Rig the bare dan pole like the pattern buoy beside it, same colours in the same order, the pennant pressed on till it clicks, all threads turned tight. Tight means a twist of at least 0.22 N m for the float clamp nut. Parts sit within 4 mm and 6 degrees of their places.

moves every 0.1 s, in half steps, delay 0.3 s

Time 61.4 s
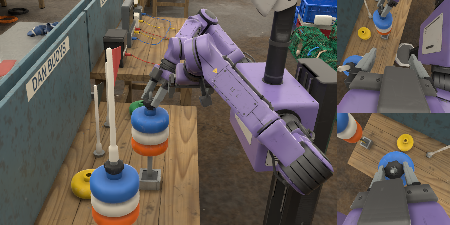C529 R488664564450583475455500589052e542612657 L520621499494578562600500509094e577623419

R497502507502604500500
R499502506502604500500e516422356
R502502508502604502500
R504502507502604502500e519456360
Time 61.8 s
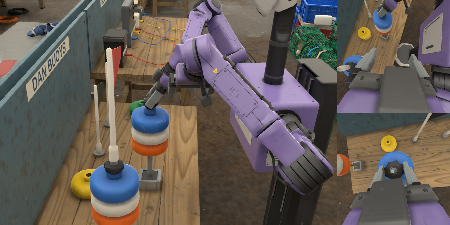C529 R488664565446583513523500597052e543594637 L520621499494578562600500509094e577623419

R504502507502602502500e514472367
R503502505502596500500e509488382
R503502505502588500500
R503502504500576500500e502506416
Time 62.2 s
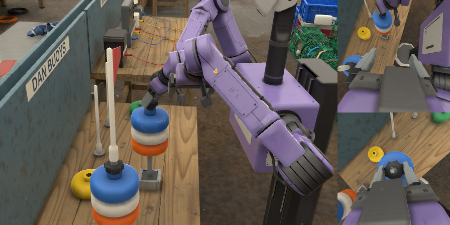C529 R489664566461583540571500570052e546585612 L520621499494578562600500509094e577623419

R505502503500564500500
R502502502500540500500
hold
R498500500500504500500
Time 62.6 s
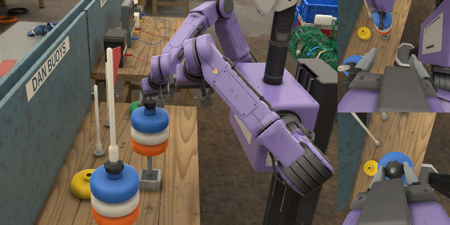C529 R490664567485583554596500528052e547585597 L520621499494578562600500509094e577623419

hold
hold
R500500502500500500516
R500500502500492500500
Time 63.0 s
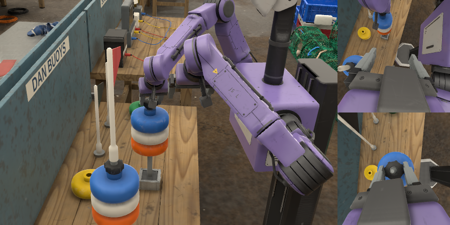C529 R490664567489583555598500520052e547585594 L520621499494578562600500509094e577623419

R498500500493454497500e498494560
R498502498489410494500e491496618
R497502496484376489500
R499502496483366487500e471534681
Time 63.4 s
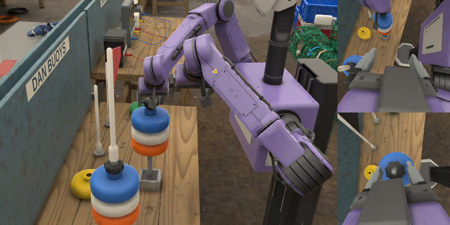C529 R489664567482584552594499534068e547585596 L519621498494578563600500509094e577623419

R499502494486364482500
R499502494490364482500e458590669
R497504495496364478500
R499504496500364480500e463612620
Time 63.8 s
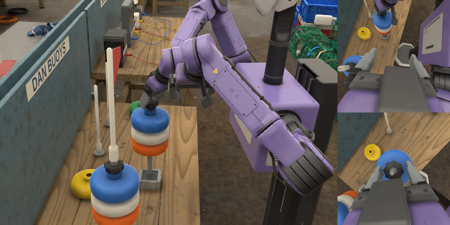C529 R489665566461590518540499592068e543589626 L520621499494578563600500509094e577623418

R502502498504364479500
R502502500508364480500e468588555
R502502498513364483500
R502504498515364485500e462552503
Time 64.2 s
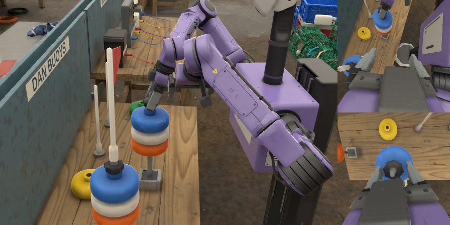C529 R489665565468594490469499595068e536607649 L520621499494578562600500509094e577623419

R504502497518362488500
R504502499521362492500e458528474
R504502501522362498500
R502502502521364502500
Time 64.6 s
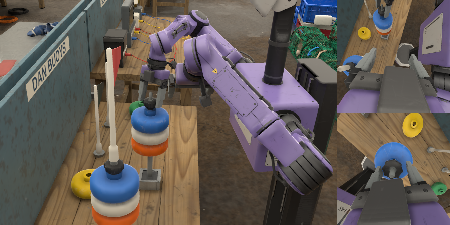C529 R490666565494598482405500531068e530617651 L520621499494578562600500509094e577623419

R500502500520364506500e465518466
R500502500518364509500
R500502500512364510500e472530481
R500500500508364509500
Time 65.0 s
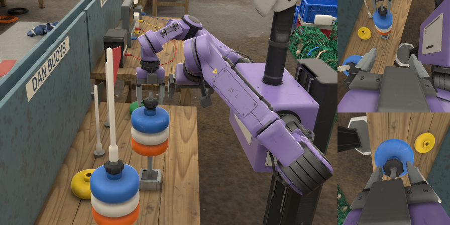C529 R490666565503600493409500460068e524620645 L520621499494578562600500509094e577623419

R500500500503364505500e478544494
R500500500500364502500
R500502500500364500500
R500502500500364500500e480550492
